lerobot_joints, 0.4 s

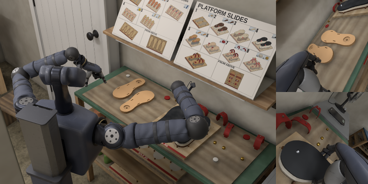R joints 137 72 -137 112 79 -113 138, 406 -481 864, -2 1 -100, -31 -95 0, 69, tips 15 6 124, 23 92 126, 6 87 125, -10 43 56, -22 42 51. L joints 85 47 -63 114 86 -76 16, 492 110 921, 0 0 -100, -64 77 0, 63, tips 15 6 124, 15 -100 125, 6 -43 74, -10 -41 66, -22 -39 60. Torso joints 510. Base. Camera -837 -717 1991, 74 32 -59, 39 -92 -1
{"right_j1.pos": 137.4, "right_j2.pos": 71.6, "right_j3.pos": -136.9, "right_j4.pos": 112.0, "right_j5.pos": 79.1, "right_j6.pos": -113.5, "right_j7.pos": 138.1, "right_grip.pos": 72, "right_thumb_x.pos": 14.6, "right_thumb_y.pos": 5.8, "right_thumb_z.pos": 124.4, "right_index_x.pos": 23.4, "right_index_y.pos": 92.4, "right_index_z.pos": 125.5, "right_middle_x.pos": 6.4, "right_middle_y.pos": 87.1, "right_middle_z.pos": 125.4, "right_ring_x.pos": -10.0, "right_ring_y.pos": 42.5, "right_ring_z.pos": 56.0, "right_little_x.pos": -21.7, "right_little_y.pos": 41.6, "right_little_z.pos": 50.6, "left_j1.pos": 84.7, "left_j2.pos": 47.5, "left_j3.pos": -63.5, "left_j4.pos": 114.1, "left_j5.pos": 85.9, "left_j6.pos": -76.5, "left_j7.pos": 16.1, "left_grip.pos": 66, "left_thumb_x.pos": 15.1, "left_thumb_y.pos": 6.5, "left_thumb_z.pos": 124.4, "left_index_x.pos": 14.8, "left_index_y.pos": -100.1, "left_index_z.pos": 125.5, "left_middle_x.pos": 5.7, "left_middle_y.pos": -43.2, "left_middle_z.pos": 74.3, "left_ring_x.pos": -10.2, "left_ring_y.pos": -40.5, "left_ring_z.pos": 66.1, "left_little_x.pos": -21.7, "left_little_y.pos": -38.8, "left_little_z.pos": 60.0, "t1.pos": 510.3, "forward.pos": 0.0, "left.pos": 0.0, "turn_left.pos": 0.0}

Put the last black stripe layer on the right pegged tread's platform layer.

{"right_j1.pos": 136.0, "right_j2.pos": 71.9, "right_j3.pos": -136.1, "right_j4.pos": 112.1, "right_j5.pos": 78.6, "right_j6.pos": -113.2, "right_j7.pos": 138.4, "right_grip.pos": 57, "right_thumb_x.pos": 14.6, "right_thumb_y.pos": 7.4, "right_thumb_z.pos": 124.4, "right_index_x.pos": 23.4, "right_index_y.pos": 91.4, "right_index_z.pos": 125.5, "right_middle_x.pos": 6.4, "right_middle_y.pos": 85.1, "right_middle_z.pos": 125.4, "right_ring_x.pos": -10.1, "right_ring_y.pos": 42.8, "right_ring_z.pos": 55.7, "right_little_x.pos": -21.3, "right_little_y.pos": 41.6, "right_little_z.pos": 50.6, "left_j1.pos": 84.6, "left_j2.pos": 47.5, "left_j3.pos": -63.5, "left_j4.pos": 114.1, "left_j5.pos": 85.8, "left_j6.pos": -76.4, "left_j7.pos": 16.1, "left_grip.pos": 66, "left_thumb_x.pos": 15.3, "left_thumb_y.pos": 6.5, "left_thumb_z.pos": 124.4, "left_index_x.pos": 14.9, "left_index_y.pos": -100.1, "left_index_z.pos": 125.6, "left_middle_x.pos": 6.2, "left_middle_y.pos": -43.6, "left_middle_z.pos": 73.7, "left_ring_x.pos": -10.2, "left_ring_y.pos": -40.6, "left_ring_z.pos": 65.8, "left_little_x.pos": -21.2, "left_little_y.pos": -38.8, "left_little_z.pos": 59.5, "t1.pos": 511.2, "forward.pos": 0.1, "left.pos": 0.0, "turn_left.pos": 0.0}
